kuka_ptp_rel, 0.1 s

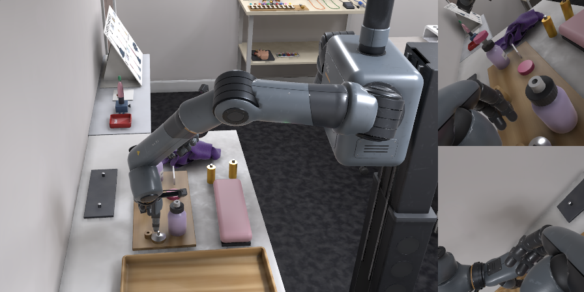R joints -5 32 -13 125 72 -44 73, 509 -78 258, 1 100 -1, 89 -1 -46, 53, tips 17 12 123, 27 82 124, 6 81 125, -13 41 67. L joints 100 23 -138 66 -157 -32 -97, 581 32 90, -3 -1 -100, -18 98 -1, 52, tips 17 -12 123, 27 -81 125, 6 -81 124, -13 -40 67. Torso joints 755. Base. Camera 438 1154 1002, -2 -86 -51, -100 1 2

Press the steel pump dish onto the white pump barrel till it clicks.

R: PTP_REL {A1 -0.08, A2 -0.03, A3 -0.04, A4 -0.20, A5 0.18, A6 0.11, A7 -0.36}
R: GRIP(52.8)
L: PTP_REL {A1 -0.29, A2 -0.55, A3 -0.24, A4 -0.51, A5 0.29, A6 0.16, A7 -0.30}
L: GRIP(52.4)
SET_torso({t1 1.9})
